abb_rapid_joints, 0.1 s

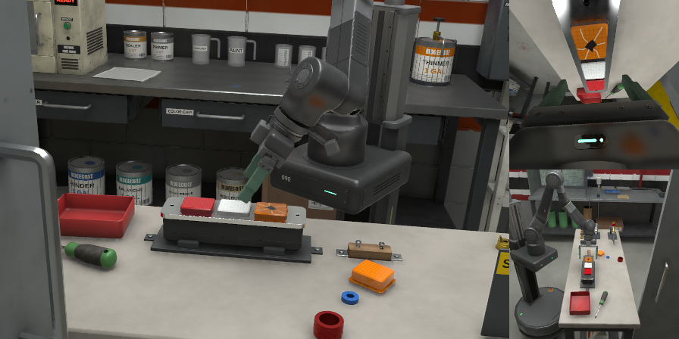R joints -29 34 107 -44 46 -61, 514 76 131, 28 -41 -87, 83 56 0, 104. Torso joints 527. Base. Camera 1318 695 546, -75 -56 -36, -62 79 5
MoveAbsJ [-29.4,34.5,106.8,-44.0,45.5,-60.9], vmax, fine, tool0;
g_MoveTo 104.0;
Set_torso [526.8];
Set_base [0.0,0.0,0.0];

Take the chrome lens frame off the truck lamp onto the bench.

MoveAbsJ [-28.9,35.1,106.9,-44.7,44.8,-60.5], vmax, fine, tool0;
Set_base [0.0,0.1,0.0];
